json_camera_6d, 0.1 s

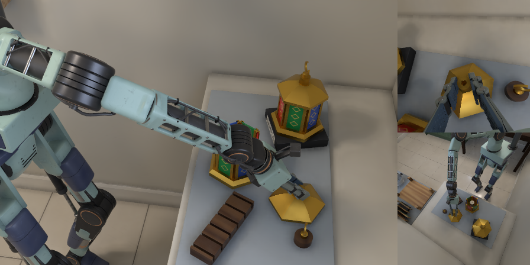R 249 139 1273, 60 41 69, 31 67 -67, 26. Base. Camera 1073, 0 -71 -71
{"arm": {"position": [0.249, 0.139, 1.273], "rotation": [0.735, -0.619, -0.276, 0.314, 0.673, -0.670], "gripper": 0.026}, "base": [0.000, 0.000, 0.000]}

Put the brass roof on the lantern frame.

{"arm": {"position": [0.249, 0.131, 1.265], "rotation": [0.735, -0.619, -0.276, 0.314, 0.672, -0.671], "gripper": 0.017}, "base": [0.000, 0.000, 0.000]}
